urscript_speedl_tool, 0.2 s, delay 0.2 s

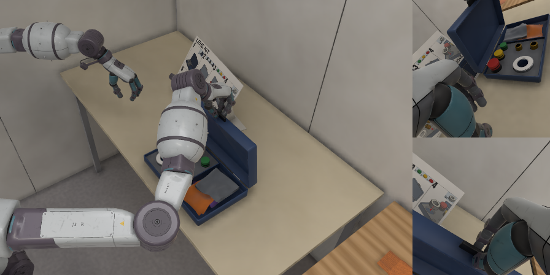R 61 961 1064, 10 99 8, 80 -13 59, 4, tips 22 45 153, 30 69 155, 5 69 154. L -314 1062 1273, 0 100 0, -99 0 17, 32, tips 21 -32 153, 30 -84 154, 6 -84 154. Base. Camera 1263, 1 72 70, 100 -2 0

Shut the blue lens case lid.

speedl(in_tool([0.001, -0.060, -0.001, -0.21, 0.00, -0.02]), a=5) # right
rq_move(255) # right
set_thumb([0.000, 0.000, 0.000]) # right
set_index([0.000, 0.000, 0.000]) # right
set_middle([0.000, 0.000, 0.000]) # right
speedl(in_tool([0.000, 0.000, 0.000, 0.00, 0.00, 0.00]), a=5) # left
rq_move(185) # left
set_thumb([0.000, 0.000, 0.000]) # left
set_index([0.000, 0.000, 0.000]) # left
set_middle([0.000, 0.000, 0.000]) # left
set_base([0.000, 0.000, 0.00])
